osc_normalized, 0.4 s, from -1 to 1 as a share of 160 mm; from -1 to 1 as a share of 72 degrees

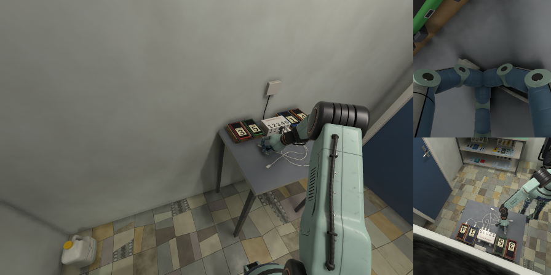R 546 -337 9, 52 24 -82, -74 -34 -57, 0, tips 0 -5 135, 6 4 136, -6 4 135. Base. Camera 50 184 713, 68 -23 -70, -32 -95 0

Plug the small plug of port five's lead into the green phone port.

[0.004, 0.004, 0.019, 0.000, 0.000, 0.000, 0.73, 0.000, -0.139, 0.022, 0.144, 0.082, 0.040, -0.137, 0.076, 0.039, 0.000, 0.000, 0.000]
